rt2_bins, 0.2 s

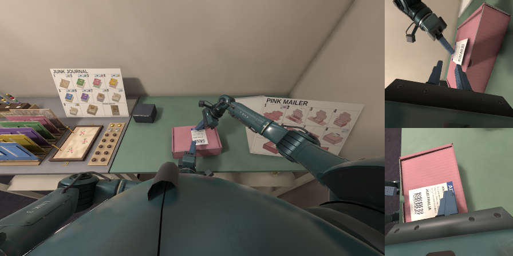R 540 -113 91, 4 59 -80, 100 -5 2, 0. L 413 -67 118, 94 -32 -14, -14 1 -99, 30. Base. Head -9 50. Camera 104 -12 627, 63 -10 -77, -16 -99 0

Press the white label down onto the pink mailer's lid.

0 119 128 141 128 128 128 255 123 163 145 128 128 128 185 128 128 128 128 128
